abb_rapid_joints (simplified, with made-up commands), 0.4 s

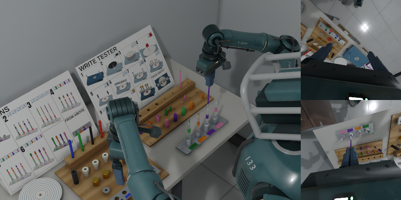R joints 81 92 -57 121 -77 110 -119, 307 -411 1109, 0 0 -100, 50 86 0, 2. L joints 126 27 -103 87 -58 97 -122, 452 110 1203, 0 0 -100, 0 100 0, 110. Torso joints 425. Base. Camera 144 819 2134, 23 -71 -67, -96 -27 -4
T_ROB_R: MoveAbsJ [81.0,92.1,-57.3,121.1,-77.2,109.9,-118.6], v10, fine, tool0;
T_ROB_R: g_MoveTo 2.0;
T_ROB_L: MoveAbsJ [126.4,27.2,-102.5,87.2,-58.3,96.6,-121.8], v10, fine, tool0;
T_ROB_L: g_MoveTo 110.0;
Set_torso [425.5];
Set_base [0.0,0.0,0.0];

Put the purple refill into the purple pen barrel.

T_ROB_R: MoveAbsJ [80.1,92.7,-58.0,122.0,-77.6,108.3,-118.5], v30, fine, tool0;
T_ROB_R: g_MoveTo 0.1;
